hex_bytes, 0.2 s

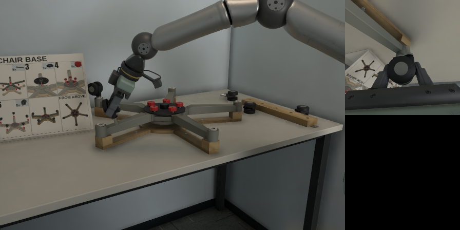R -190 289 990, -50 86 12, 10 19 -98, 51. Camera 427, 0 30 95, 100 -1 0

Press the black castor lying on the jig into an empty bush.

6D571186976B5F09B2A02
